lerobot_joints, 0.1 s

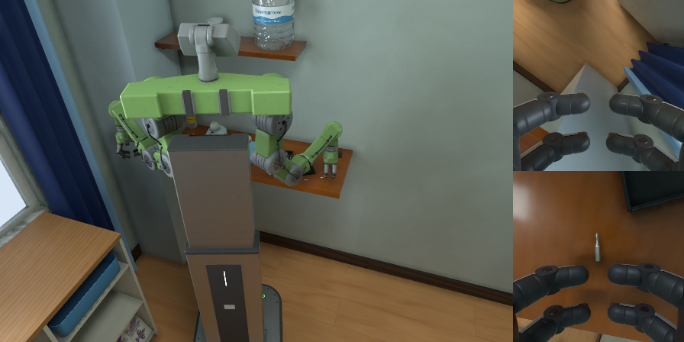R joints 44 -7 35 82 125 141 85, 362 -466 942, 0 0 -100, 100 -6 0, 14, tips 18 -15 130, 18 15 130, -18 15 130, -18 -15 131. L joints 45 -15 74 60 105 165 -10, 368 484 1070, 1 0 -100, -34 94 0, 14, tips 18 15 131, 18 -14 130, -18 -14 130, -18 15 130. Torso joints 841. Base. Camera -1094 -211 2093, 79 5 -61, 3 -100 -4
{"right_j1.pos": 43.8, "right_j2.pos": -7.0, "right_j3.pos": 34.6, "right_j4.pos": 81.6, "right_j5.pos": 125.4, "right_j6.pos": 141.1, "right_j7.pos": 84.7, "right_grip.pos": 11, "right_thumb_x.pos": 18.4, "right_thumb_y.pos": -14.5, "right_thumb_z.pos": 130.1, "right_index_x.pos": 18.4, "right_index_y.pos": 15.1, "right_index_z.pos": 130.4, "right_middle_x.pos": -18.4, "right_middle_y.pos": 15.0, "right_middle_z.pos": 130.4, "right_ring_x.pos": -18.4, "right_ring_y.pos": -14.7, "right_ring_z.pos": 130.5, "left_j1.pos": 45.2, "left_j2.pos": -15.1, "left_j3.pos": 73.6, "left_j4.pos": 60.2, "left_j5.pos": 105.1, "left_j6.pos": 165.0, "left_j7.pos": -10.5, "left_grip.pos": 11, "left_thumb_x.pos": 18.4, "left_thumb_y.pos": 15.4, "left_thumb_z.pos": 130.7, "left_index_x.pos": 18.4, "left_index_y.pos": -14.5, "left_index_z.pos": 130.2, "left_middle_x.pos": -18.4, "left_middle_y.pos": -14.5, "left_middle_z.pos": 130.2, "left_ring_x.pos": -18.4, "left_ring_y.pos": 14.5, "left_ring_z.pos": 130.2, "t1.pos": 840.5, "forward.pos": 0.0, "left.pos": 0.0, "turn_left.pos": 0.0}

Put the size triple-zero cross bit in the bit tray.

{"right_j1.pos": 43.0, "right_j2.pos": -6.9, "right_j3.pos": 31.2, "right_j4.pos": 82.7, "right_j5.pos": 128.5, "right_j6.pos": 136.8, "right_j7.pos": 88.7, "right_grip.pos": 11, "right_thumb_x.pos": 18.4, "right_thumb_y.pos": -14.7, "right_thumb_z.pos": 130.1, "right_index_x.pos": 18.4, "right_index_y.pos": 14.6, "right_index_z.pos": 130.3, "right_middle_x.pos": -18.4, "right_middle_y.pos": 15.4, "right_middle_z.pos": 130.3, "right_ring_x.pos": -18.4, "right_ring_y.pos": -14.5, "right_ring_z.pos": 130.3, "left_j1.pos": 45.2, "left_j2.pos": -15.1, "left_j3.pos": 73.5, "left_j4.pos": 60.2, "left_j5.pos": 105.2, "left_j6.pos": 165.0, "left_j7.pos": -10.5, "left_grip.pos": 11, "left_thumb_x.pos": 18.4, "left_thumb_y.pos": 15.7, "left_thumb_z.pos": 130.0, "left_index_x.pos": 18.4, "left_index_y.pos": -14.7, "left_index_z.pos": 130.3, "left_middle_x.pos": -18.4, "left_middle_y.pos": -14.7, "left_middle_z.pos": 130.3, "left_ring_x.pos": -18.4, "left_ring_y.pos": 14.8, "left_ring_z.pos": 130.3, "t1.pos": 840.5, "forward.pos": 0.1, "left.pos": -0.1, "turn_left.pos": 0.0}
